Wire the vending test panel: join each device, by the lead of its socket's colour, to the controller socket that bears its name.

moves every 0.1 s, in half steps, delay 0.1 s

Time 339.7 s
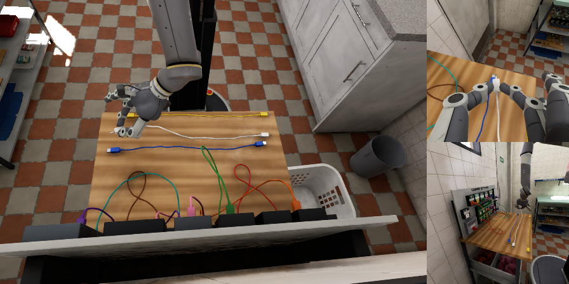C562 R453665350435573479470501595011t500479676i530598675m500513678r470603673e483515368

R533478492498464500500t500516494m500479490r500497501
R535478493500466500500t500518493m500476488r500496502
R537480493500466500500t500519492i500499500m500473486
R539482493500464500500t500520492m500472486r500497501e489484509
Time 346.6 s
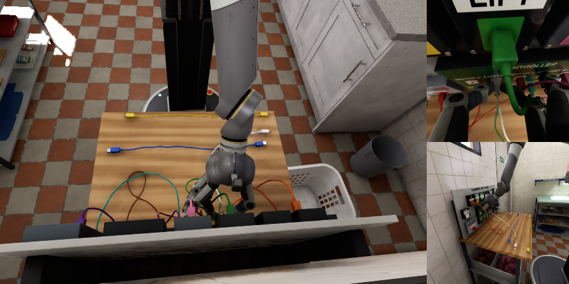C562 R526653282498573432400503506009t500481675i530595677m500514678r470594676e507514366

R501500490i500501499m500472486r500501500
R501498494t500512495i500509495m500481491r500509495
R499498496t500502499i500517491m500497498r500520489
R500498498t500497500i500523486m500505500r500522487
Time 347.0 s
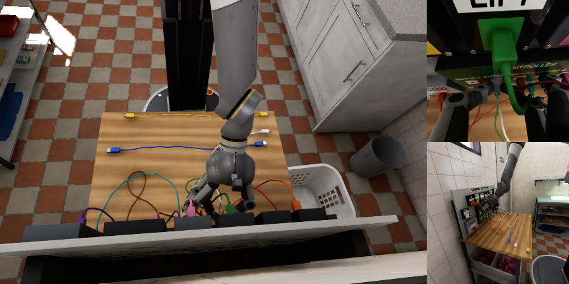C562 R526653282498573432400503506009t500481675i530595676m500514678r470595676e507514367

R501492506t500494500i500521485m500509500r500520487
R500484516t500494500i500519484m500509500r500513490
R498472534i500515486m500506500r500508493
R501462550500498500500t500498500i500511490m500501500
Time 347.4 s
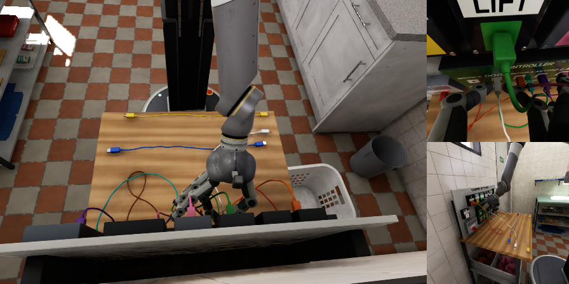C562 R526651283498573431400503506022t500477675i530621660m500522678r470621661e507512367

R502452564500494502500i500501499r500502498
R502448576500492502500t500501500i500497503r500502498
R503450586500490502500i500494506
R504458592500488502500r500503497
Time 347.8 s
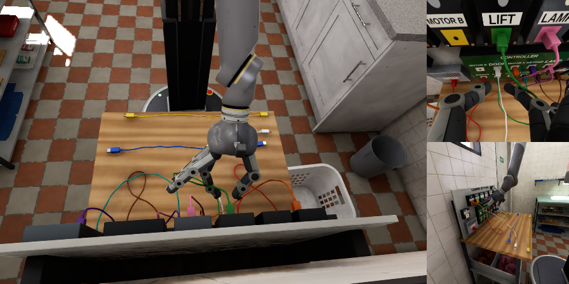C562 R526643295499573431400502503025t500475676i530629652m500523678r470623659e504499375

R508468592502484500500
R512478589502480500500
R517488583500476500500
R518498576500472500500
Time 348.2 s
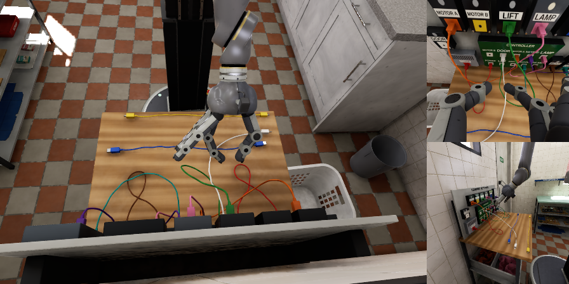C562 R528633318508573432400501490024t500475675i530625657m500523678r470622659e500489383

R518504564500468500500
R519510556502466498500
R523516551502464498500
R523522549500462500500
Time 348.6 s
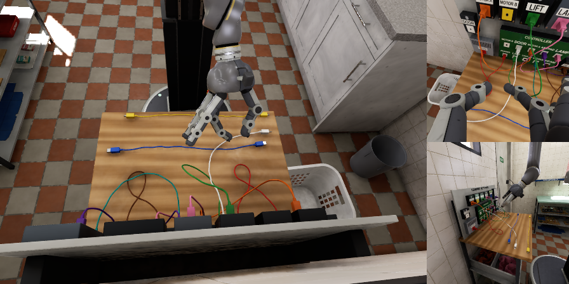C562 R532633331521573435404501471024t500475675i530625657m500523678r470622659e493488385

R524526543500462500500
R524530541502464500500
R523534537502464500500
R524538533502464498500
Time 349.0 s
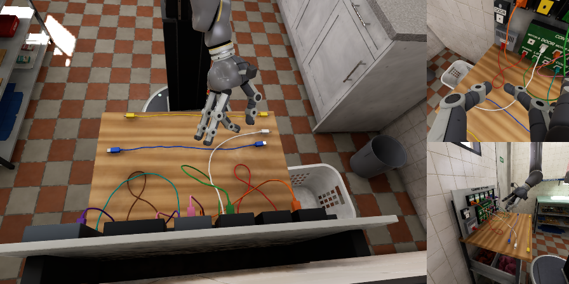C562 R539639343540573445418501442024t500476675i530625657m500523678r470622659e486493381

R524542529500464498500
R521544525500464500500e486544472
R521546525502464500500e493542475
R523548525502464500500e491546475
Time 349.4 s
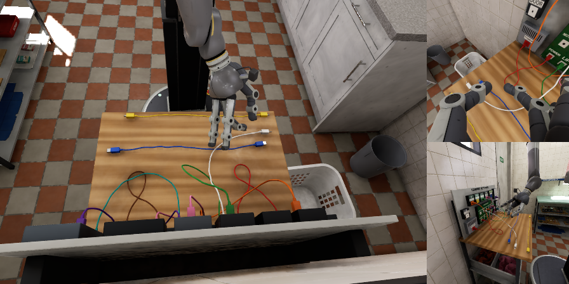C562 R545648350554573458437501422024t500476675i530625657m500523678r470622659e481503375

R526550527500466500500
R526554529500468500500
R531560536500470500500
R534562542500472500500
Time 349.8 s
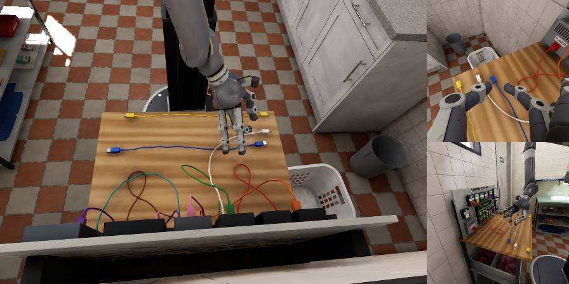C562 R550658356562573472458501409024t500476675i530625657m500523678r470622659e480515369

R530556543500476502500
R525546537502482502500
R516532526502488500500
R508518517500494500500e515518492
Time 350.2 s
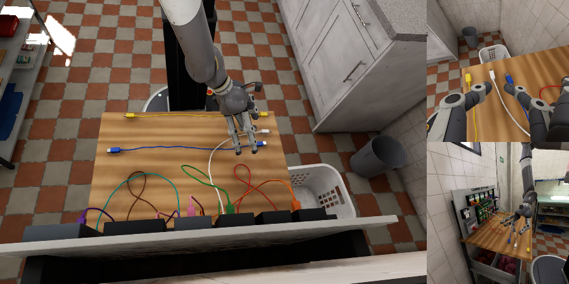C562 R557673366567573486478501402024t500476675i530625657m500523678r470622659e485528363

R503508506e514506496
R502502502
hold
hold
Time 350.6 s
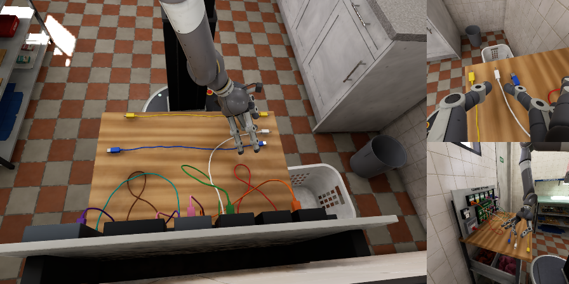C562 R558675368567573488481501402024t500476675i530625657m500523678r470622659e487530362

R508504499
R520510497
R533520494
R541528491
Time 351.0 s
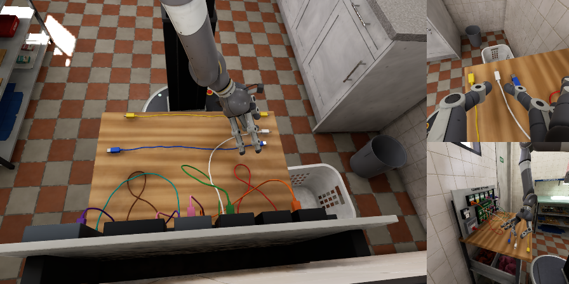C562 R561676368567573488481502402024t500476675i530625657m500523678r470622659e488531361

R537532493500502500500
R528532494
R514530498
R504528499
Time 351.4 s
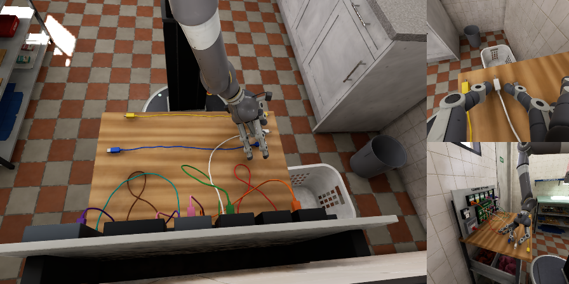C562 R568683366567573488480502402024t500476675i530625657m500523678r470622659e494539359

R500520500e510520497
R500512500t500503500m500497500r500502498
R497510496t500504500m500496500
R497508492
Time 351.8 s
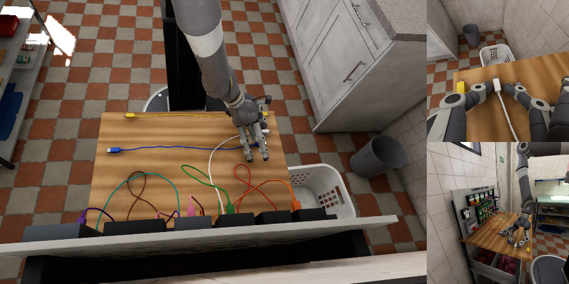C562 R569687366567573486480500402023t500476675i530625657m500522678r470624658e496543358

R497508492t500504500m500496500
Rt500505500m500496500
Rt500505500
Rt500505500m500496501
